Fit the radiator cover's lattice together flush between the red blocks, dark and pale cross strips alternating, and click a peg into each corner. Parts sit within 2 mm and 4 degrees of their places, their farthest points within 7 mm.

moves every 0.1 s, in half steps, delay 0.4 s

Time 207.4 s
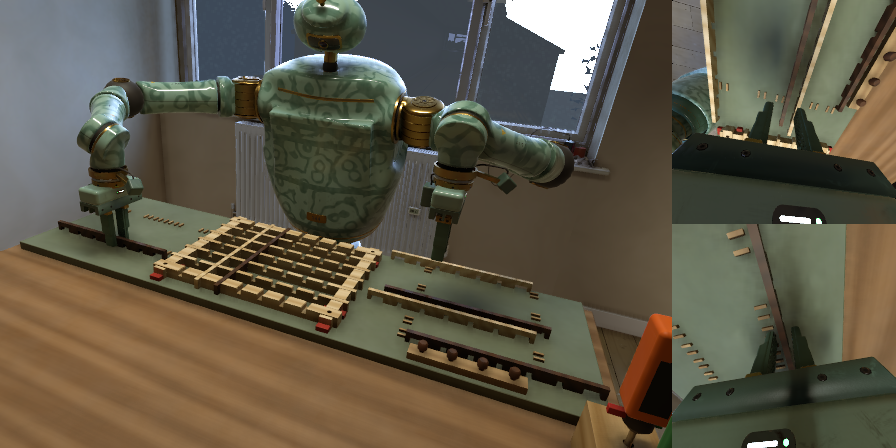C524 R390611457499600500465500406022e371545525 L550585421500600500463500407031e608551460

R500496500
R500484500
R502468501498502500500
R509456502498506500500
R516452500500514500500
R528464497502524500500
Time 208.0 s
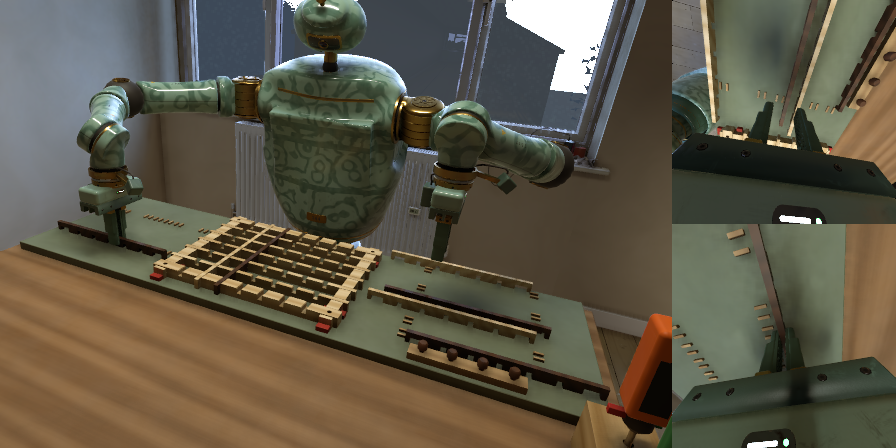C524 R390610457499600501465500406007e371545525 L550585421500600500463500407031e608551460

R538482497502532500500
R543492498500536500500
R545496499500536500500
R545500499500536500500
R545500497500536500500
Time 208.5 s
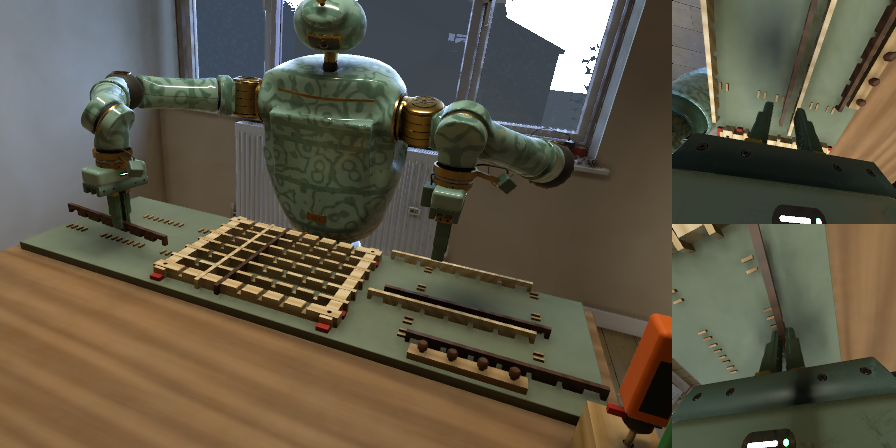C524 R394601456499600500452500412007e371541525 L550585421500600500463500407031e608551460

R543498498500538500500
R543498498500538500500
R545498497500536500500
R543500498500536500500
R543498498498536500500
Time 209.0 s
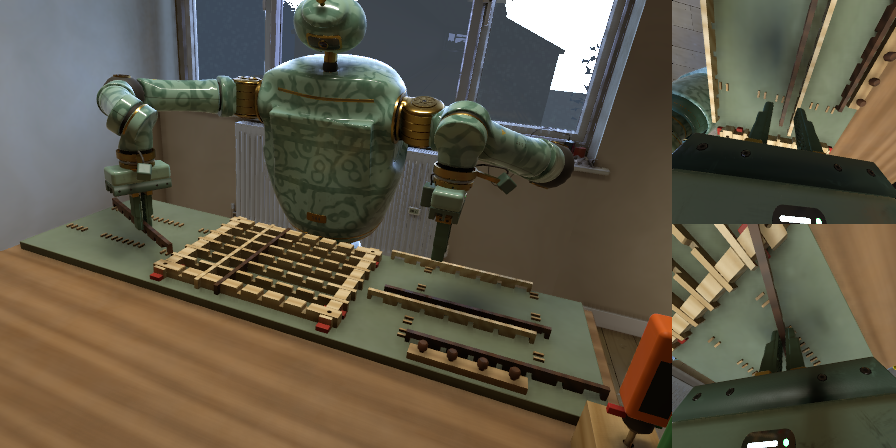C524 R406600455499600500426500433007e374543520 L550585421500600500463500407031e608551460

R545498497498538500500
R545500499500538500500
R545500497500536498500
R543498498500536498500
R543498498500538500500
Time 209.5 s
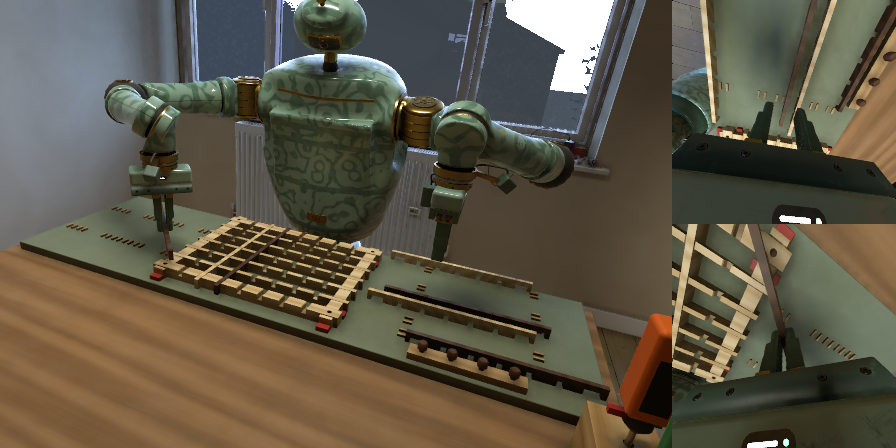C524 R418600454499600500408499461007e377545515 L550585421500600500463500407031e608551460

R543498498500538500500
R543498498500536500500
R543498499500536500500
R545500499500536500500
R543506498500534500500
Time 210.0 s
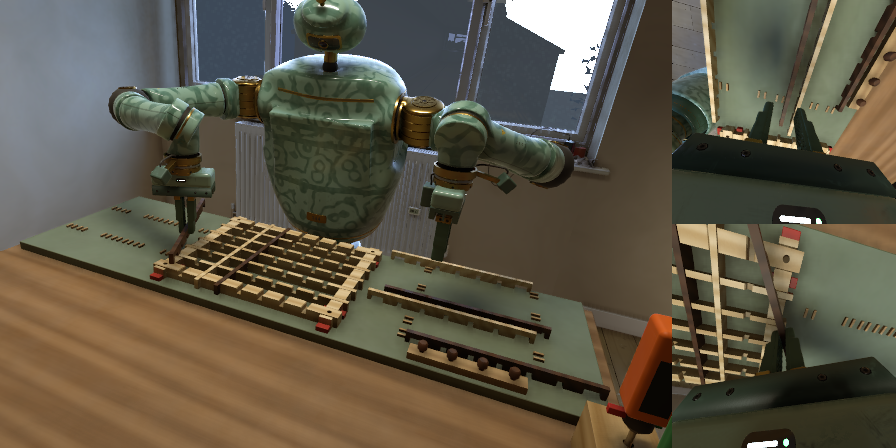C524 R429600453500600500400500495007e382548509 L550585421500600500463500407031e608551460

R536512497500532500500
R524518498500522500500e518526489
R515522500500512500500
R507514502500506500500
R502504501
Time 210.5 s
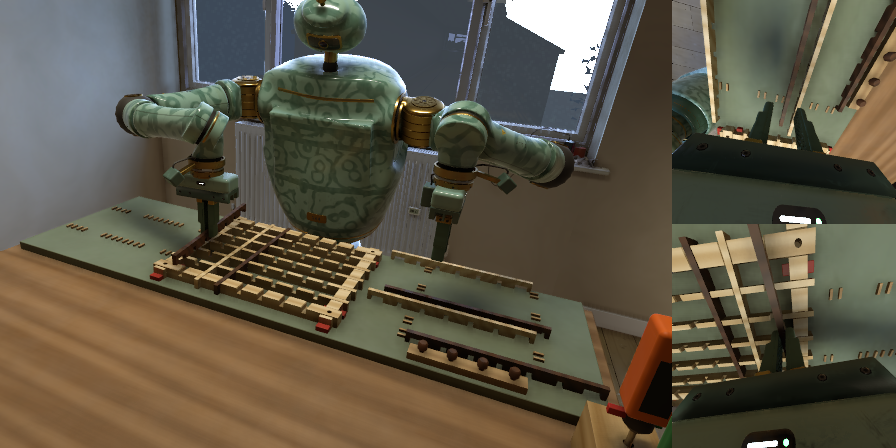C524 R441601452499600500404500527007e389551503 L550585421500600500463500407031e608551460

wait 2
R500500500
R500502502
R500506502
R500508502
R500510502
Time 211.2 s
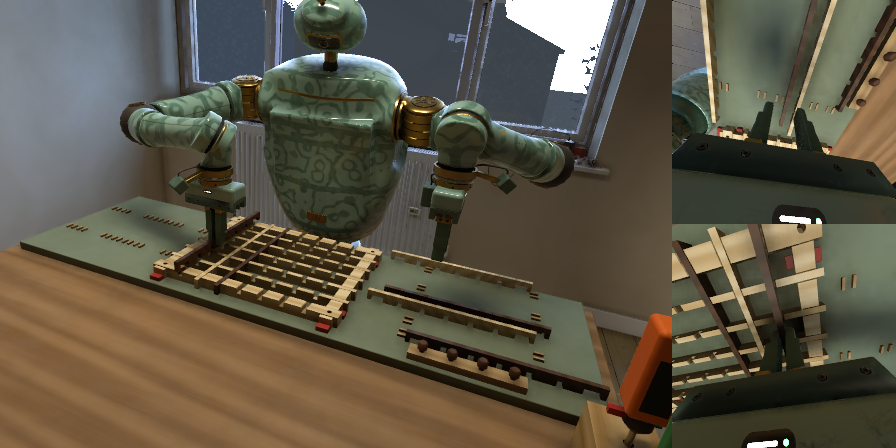C524 R443604452499600500407499536007e391555501 L550585421500600500463500407031e608551460

R500510502
R500510502
R500514500
R500514500
R500514500
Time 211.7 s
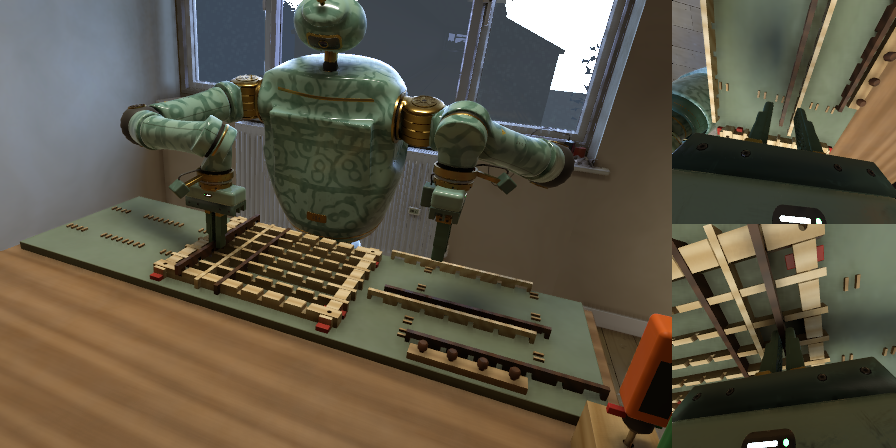C524 R443606452499600500407499536007e391556501 L550585421500600500463500407031e608551460

R500514502
R500514502
R500514502
R500514502
hold
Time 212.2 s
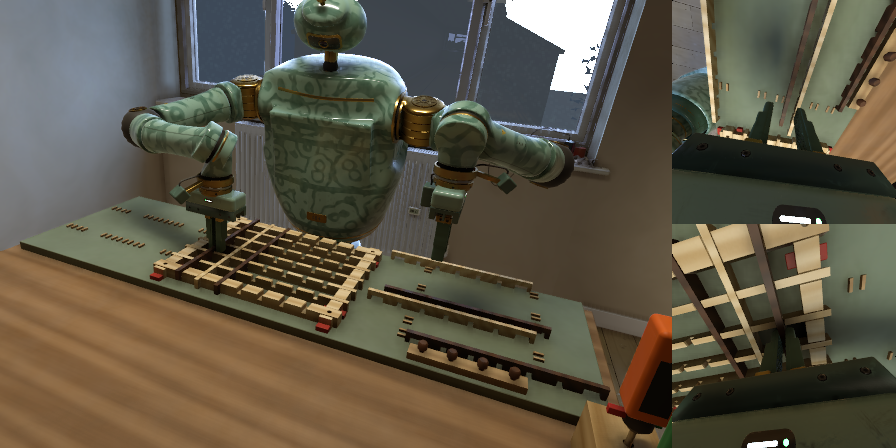C524 R443609452499600500407499536007e392557501 L550585421500600500463500407031e608551460

hold
R500506502500500500512 L508502508500500500492
R500504502 L519506520
R500498500 L536510538
R500490500 L548512552
R500478502 L557516564
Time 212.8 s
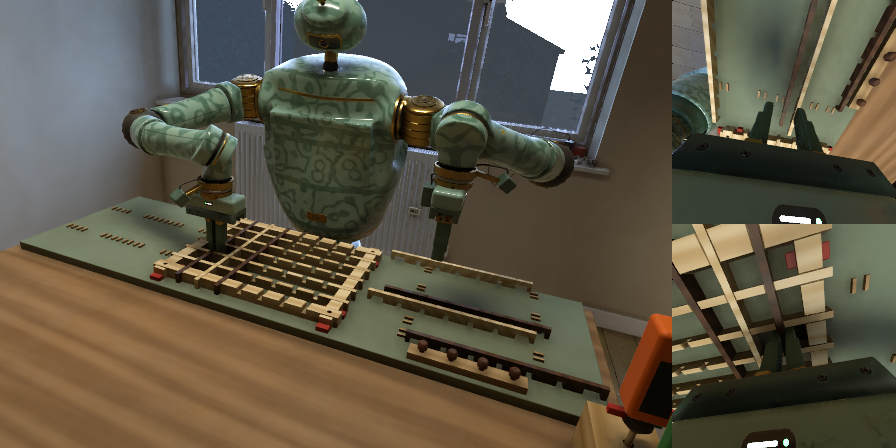C524 R443611452499600500407499536007e392558502 L550585421500600500463500407031e608551460

R499464502500498500500 L563520569
R485442508500492500500 L565524570
R471430516500484500511 L564528566
R453442526500476500500 L554538559
R438462534500468500500 L541546548
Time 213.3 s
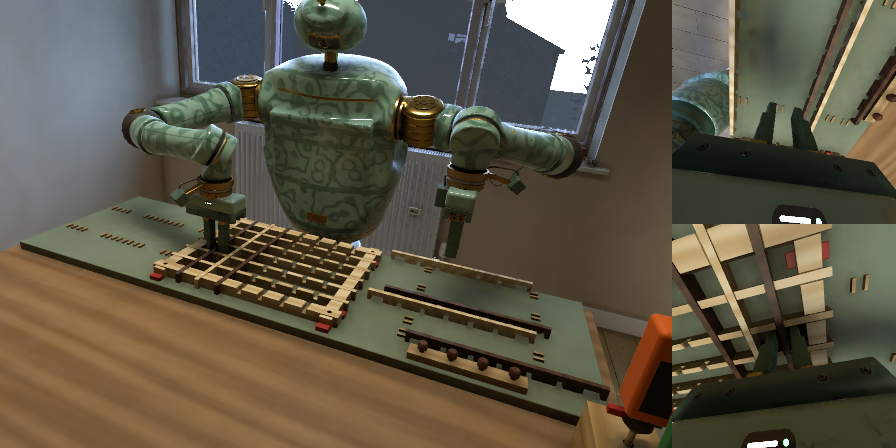C524 R443610452499600500407499536019e392558501 L560589432500600500464500407023e619547472

R431478538500462500500 L523542527
R431486538500460500500 L511532512e503502512
R431490538502462500500 L503518503
R433490537502464501500
R433488537500462502500 L500498500
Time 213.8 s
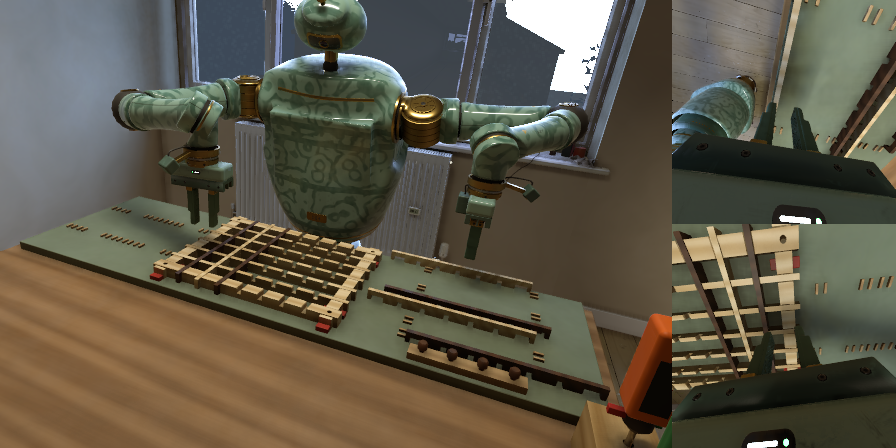C524 R434596457500600499402500519030e384548508 L575598447499600500464500407023e629535495

R431488538500462500500
R431488538500462500500
R431490538500462500500
R433490537500462500500
R431490538502462501500
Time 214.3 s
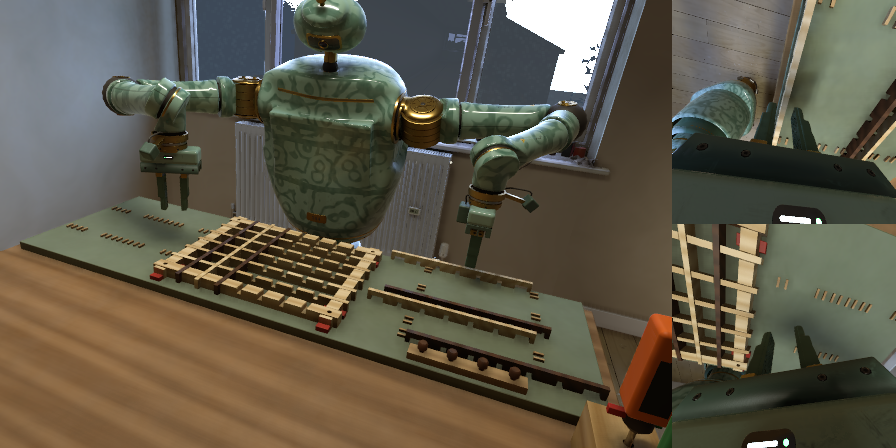C524 R416593467499600499401499484030e372543523 L576603449499600500464500407023e629535496

R431488536502462501500
R433488535500464500500
R435490535500464500500
R440490533500468502500
R457492525500474502500
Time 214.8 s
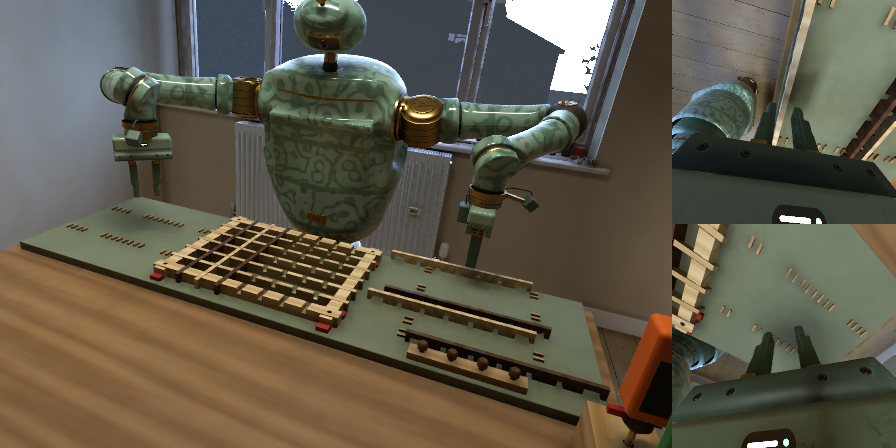C524 R398590477500600500413499451030e365540541 L576603449499600500464500407023e629535496

R471494517500484500500
R486498510500492500500
hold
hold
hold
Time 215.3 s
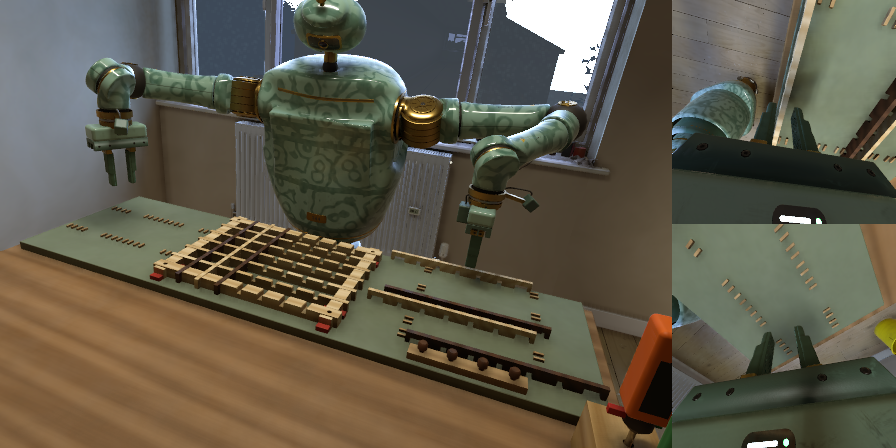C524 R382587485499600500431499428030e363538555 L576603449499600500464500407023e629535496

L500514502
L500526502
L500528502
L500522500
L500514500
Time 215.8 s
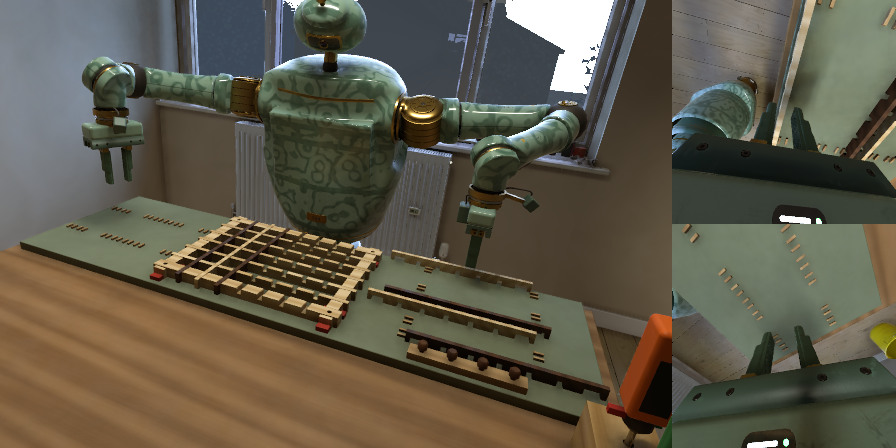C524 R380587487499600500434499425030e363538556 L576603449500600500464500407023e629535496

L500506500
hold
hold
L500500502500500500478
hold
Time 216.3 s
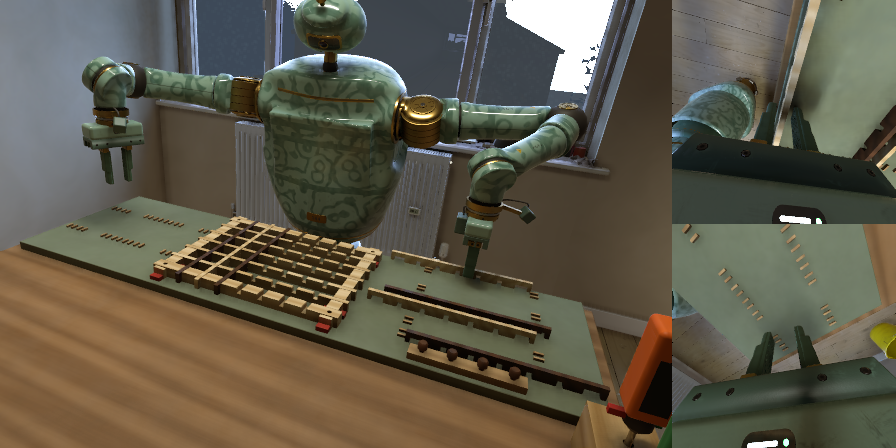C524 R380587487499600500434499425030e363538556 L576609449500600500464500407023e629536495

hold
hold
L500496500
L500484500
L498468500
L486456501500506500500
